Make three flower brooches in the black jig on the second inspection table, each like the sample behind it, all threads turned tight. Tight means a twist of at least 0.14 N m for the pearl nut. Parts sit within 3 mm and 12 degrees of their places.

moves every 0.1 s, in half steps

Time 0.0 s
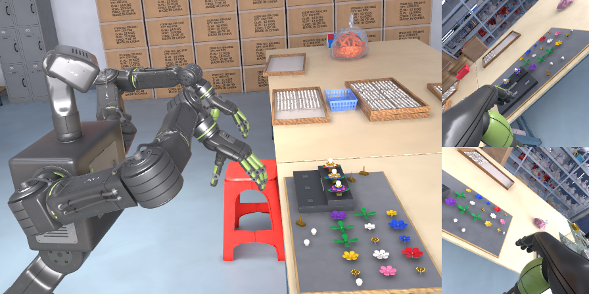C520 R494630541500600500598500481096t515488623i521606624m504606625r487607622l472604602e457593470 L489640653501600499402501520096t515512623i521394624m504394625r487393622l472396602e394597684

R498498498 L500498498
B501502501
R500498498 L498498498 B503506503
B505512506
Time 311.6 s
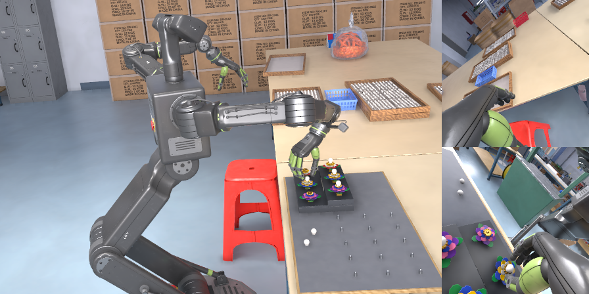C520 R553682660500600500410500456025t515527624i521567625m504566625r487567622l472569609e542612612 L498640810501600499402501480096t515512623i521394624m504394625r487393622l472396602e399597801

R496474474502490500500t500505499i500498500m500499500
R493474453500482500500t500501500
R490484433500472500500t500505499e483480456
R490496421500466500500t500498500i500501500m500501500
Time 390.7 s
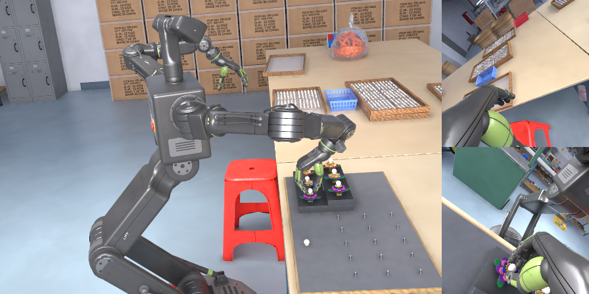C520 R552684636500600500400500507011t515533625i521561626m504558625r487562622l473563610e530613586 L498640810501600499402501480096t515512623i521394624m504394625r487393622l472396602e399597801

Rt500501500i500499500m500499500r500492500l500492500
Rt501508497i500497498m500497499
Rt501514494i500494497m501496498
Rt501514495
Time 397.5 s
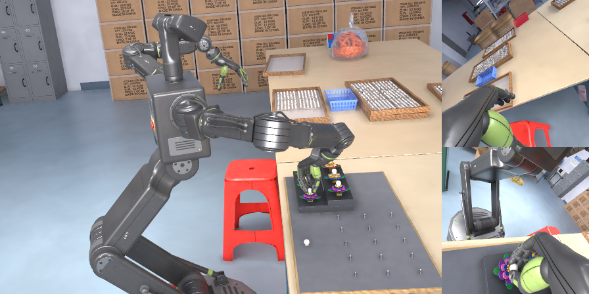C520 R551685635500600500437500578006t509538622i521556624m504560625r487554622l472556609e519614573 L498640810501600499402501480096t515512623i521394624m504394625r487393622l472396602e398596801

R498500498500608498500t510521492m501491496
R498500498500606500500t513521492m501490496
R498500500502598500500t515521492i499494498m500487495
R500500500502546500500m500485494r500499500l500499500
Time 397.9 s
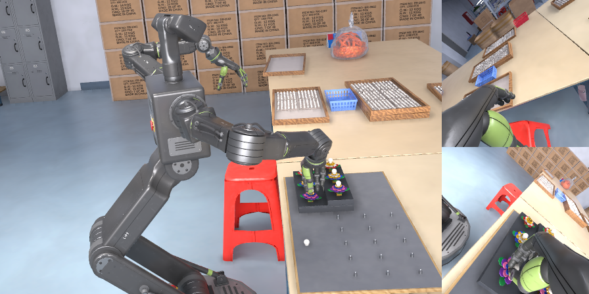C520 R550684635500600500504500600001t516541622i520551623m504563626r487553622l472556609e502616561 L498639810501600499402501480096t515512623i521394624m504394625r487393622l472396602e398597801

R502500500502480500500t508517493i500498499m500488495
R504502499500466502500t497504498i500499499m501496498
Rt492495501i500499500m500505502r500501500l500501500
R500500500500496500500t492493501i500501500m500507502r500504500l500504500
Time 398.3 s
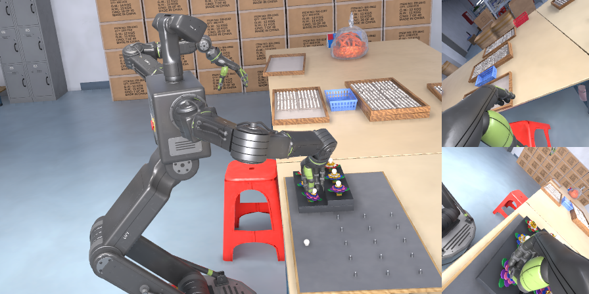C520 R551685635500600500488500599000t513541622i521553624m504560625r487553622l472556609e504616562 L498640810501600499402501480096t515512623i521394624m504394625r487393622l472396602e398597801

Rt496491501i500504500m500509502r500506500l500506500
Rt499487502i500509501m501509500r500509499l500508500
Rt502490501i500510501m501503499r500508500l500508500
R502500500t503494501i500508501m500500499r500508500l500508500
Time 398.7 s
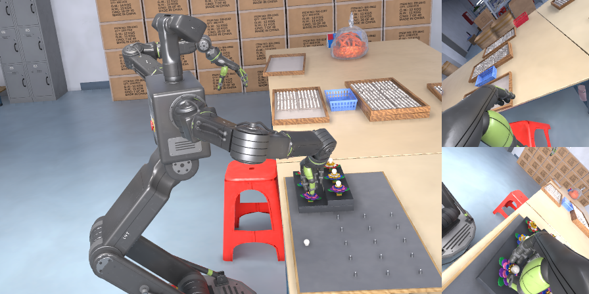C520 R551685635500600501488499599022t512529623i521563624m504568626r487563621l472565609e504616562 L498639810501600499402501480096t515512623i521394624m504394625r487393622l472396602e399597801

Rt503498501
Rt502499501i500502501
Rm500499500
Ri500501500l501500500
hold
R500498500500498500500
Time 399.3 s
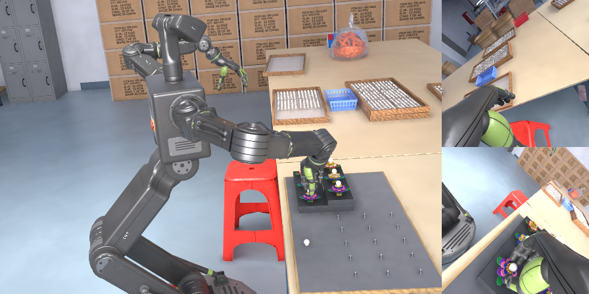C520 R551685635500600501488499599024t515527624i521566625m504567625r487567621l473569609e505616563 L498639810501600499402501480096t515512623i521394624m504394625r487393622l472396602e398597801

R502500498498470500500e527488518
R504500499498432500500
R504498501500412500500
R502498502500410502500
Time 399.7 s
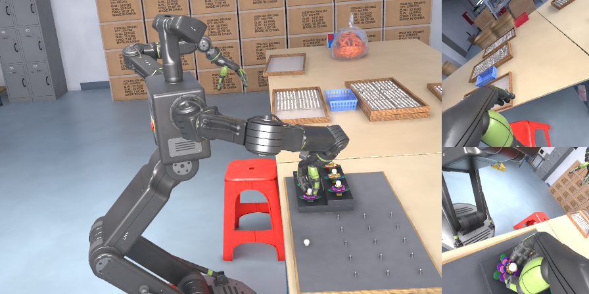C520 R551685635500600500441500581024t515527624i521566625m504567625r487567621l473569609e514614569 L498639810501600499402501480096t515512623i521394624m504394625r487393622l472396602e398597801

R502500502500410502500
R502500502500410500500
R502498502500408500500
R500498502498412500500e547490560
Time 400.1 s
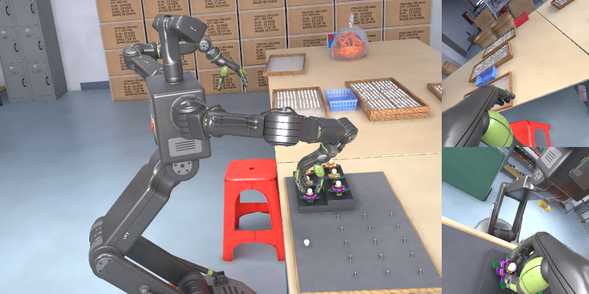C520 R552685636500600501403500525024t515527624i521566625m504567625r487567621l473569609e527614581 L498640810501600499402501480096t515512623i521394624m504394625r487393622l472396602e399597801

R500498502498442500500
R502500500500476500500
hold
hold
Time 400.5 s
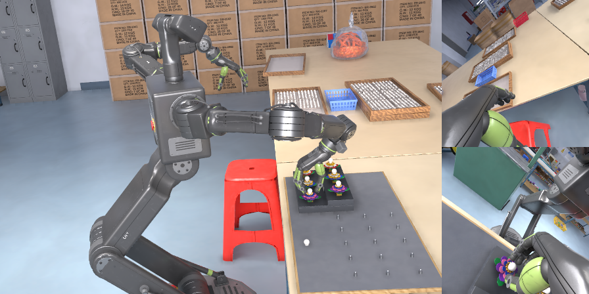C520 R552685636500600500400500507024t515527624i521566625m504567625r487567621l473569609e530613587 L498640810501600499402501480096t515512623i521394624m504394625r487393622l472396602e399597801

R497498496
R497496496t500506500i500496501m500495500r500495500l500495500
R498496498i500490501l500490500
Ri500492500m500494500r500495500l500496500
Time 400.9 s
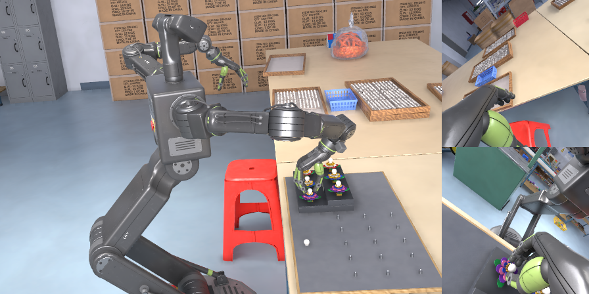C520 R552684636500600500400500507014t515532625i521561626m504562626r487562621l473562609e530612586 L498640810501600499402501480096t515512623i521394624m504394625r487393622l472396602e399597801

Rt500505500i500493499m500494500r500495500l500496500
Rt500501500i500497499m500497500r500494500l500496500
Rt501508498i500494499m500499499r500493500l500493500
Rt502513495i500492497m500499498
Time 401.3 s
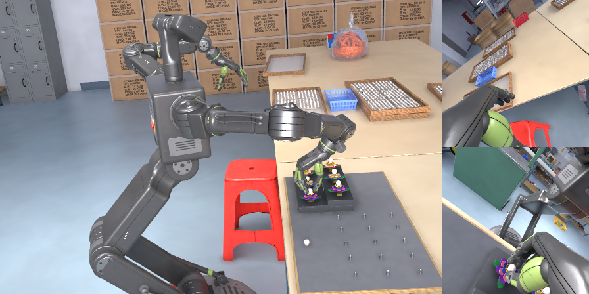C520 R552684636500600500400500507010t515534625i521558626m504559625r487555622l472557609e530612586 L498640810501600499402501480096t515512623i521394624m504394625r487393622l472396602e398597801

Ri499492497
Ri499491497
Rt501514495i499489496m500497499
R500500498500508500500i499488496
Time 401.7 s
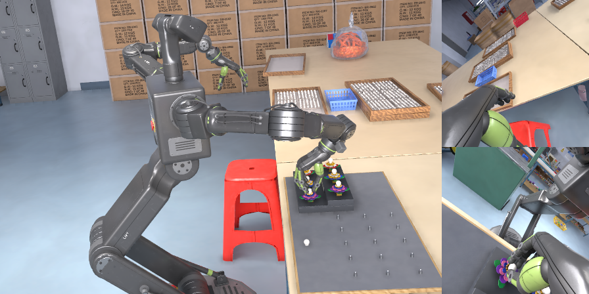C520 R552684636500600500400500508008t515536623i521558626m504559624r487554622l473555609e530612586 L498640810501600499402501480096t515512623i521394624m504394625r487393622l472396602e399597801

R500500498500544498500t502516495i499486495m500496499r500499500l500499500
R497498496500584498500
R497498494500604500500t503517494m501496498
R497500494502608500500t505517494m501495498e433500433
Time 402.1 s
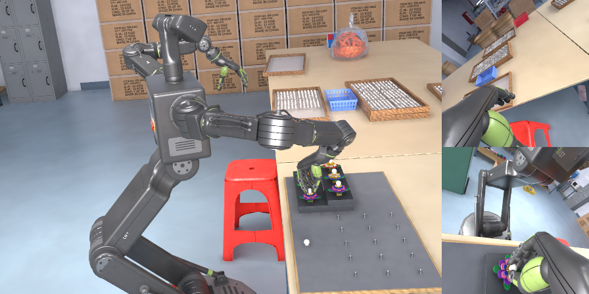C520 R551684635500600499424500565006t510537623i521556625m504559625r487553622l472554609e522614576 L498640810501600499402501480096t515512623i521394624m504394625r487393622l472396602e399597801

R497500496502606500500t507518494
R496498499500606500500t510518494m500493497
R496500499500604500500t513517495i499492497
R498500498502596500500t514514495i499495498m500490496
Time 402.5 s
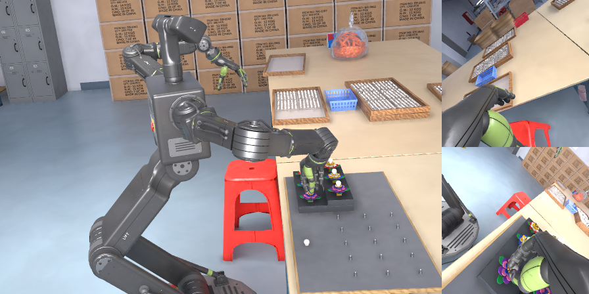C520 R551684635500600499493500600002t510539623i521550624m504563626r487553622l472554609e506615563 L498639810501600499402501480096t515512623i521394624m504394625r487393622l472396602e399597801

R498500500502540500500t511511496i500499500m500488495
R500502500502478500500t506507497m500492497
R504502499500466500500t499502499m500497499
Rt495498500i500501499m501502500r500501500l500501500
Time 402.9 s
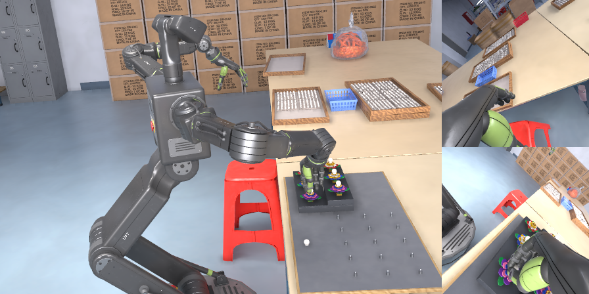C520 R551684635500600500488500599002t515539622i521550624m503562626r487553622l472554609e504615562 L498640810501600499402501480096t515512623i521394624m504394625r487393622l472396602e399597801

Rt495496500i500503500m501504500r500503500l500503500
Rt496494500i500506500m501506500r500506500l500506500
Rt500489501i500512501m500508499r500510500l500510500
Rt502491502i500512502m500503500
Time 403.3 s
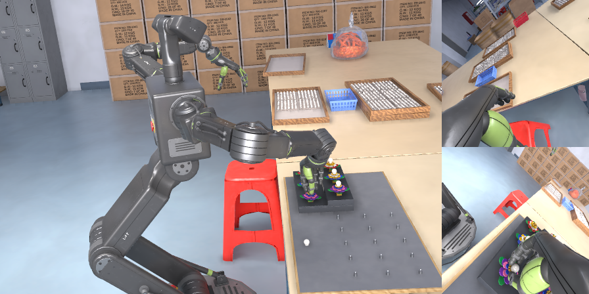C520 R550684635500600500488500599018t512531623i521559624m504570625r487561621l472562609e504615562 L498639810501600499402501480096t515512623i521394624m504394625r487393622l472396602e399597801

Rt503494502i500509502m500498500r500508500l500508500
Rt502498501i500505501l500505500
hold
Rt501500500
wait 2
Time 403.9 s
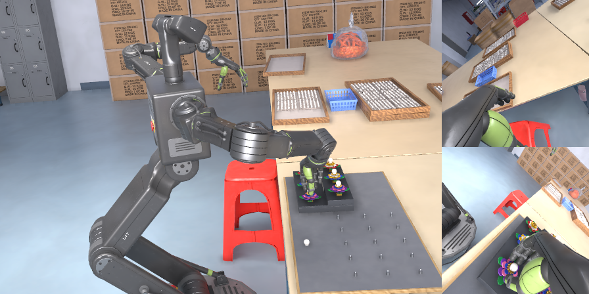C520 R551684635500600500488500599024t515527625i521566625m504567626r487567621l472569609e504615562 L498639810501600499402501480096t515512623i521394624m504394625r487393622l472396602e399597801

Rt500490500i500510500m500510500r500510500l500510500
Rt500487500i500513500m500513500r500511500l500513500
Rr500511500l500511500
hold
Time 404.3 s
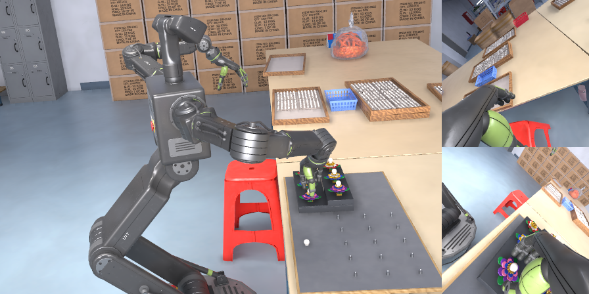C520 R551684635500600500488500599048t515515625i521578625m504579626r487578622l472581609e504615562 L498639810501600499402501480096t515512623i521394624m504394625r487393622l472396602e399597801

hold
hold
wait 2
R501500506
R500502516
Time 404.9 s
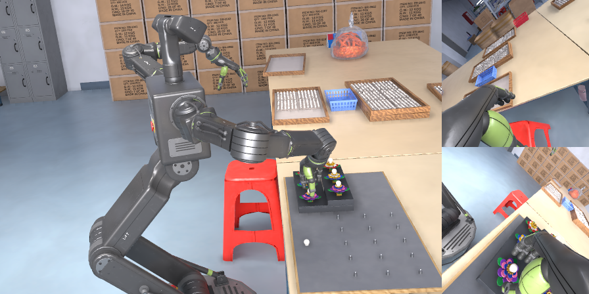C520 R551684636500600500488500599050t515514625i521579625m504579626r487580622l472582609e505615563 L498639810501600499402501480096t515512623i521394624m504394625r487393622l472396602e399597801

R499504518
R500502510
hold
hold
R502502498
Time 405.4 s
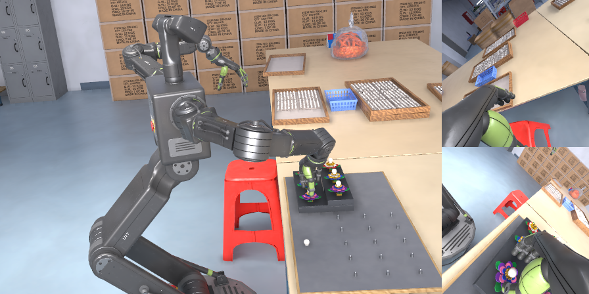C520 R550685638500600500488500599050t515514625i521579625m504579626r487580622l472582609e506615564 L498640810501600499402501480096t515512623i521394624m504394625r487393622l472396602e399597801

R502506498
R502508500
R502506502
R500504502
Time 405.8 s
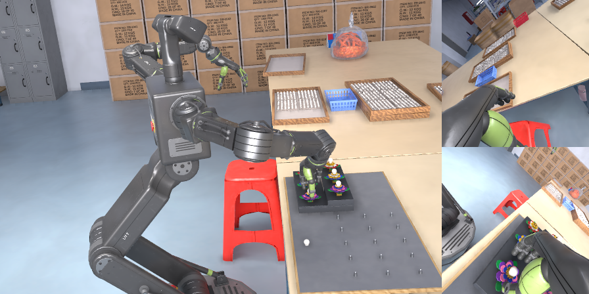C520 R551686638500600500488500599050t515514625i521579625m504579626r487580622l472582609e507615564 L498639810501600499402501480096t515512623i521394624m504394625r487393622l472396602e399597801

R500502502
R502500502
R506498501
R506498501
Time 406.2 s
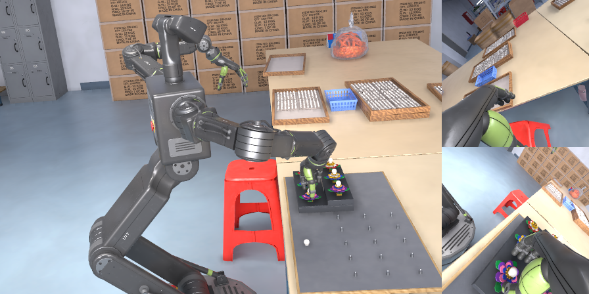C520 R551687638500600500488500599050t515514625i521579625m504579626r487580622l472582609e507615564 L498639810501600499402501480096t515512623i521394624m504394625r487393622l472396602e399597801

R506500501
hold
R504498501
hold
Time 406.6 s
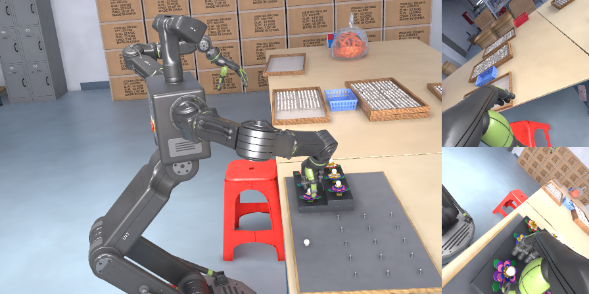C520 R552687639500600500488500599050t515514625i521579625m504579626r487580622l472582609e508615565 L498640810501600499402501480096t515512623i521394624m504394625r487393622l472396602e399597801

hold
hold
R495500497
R491500495
R491500495
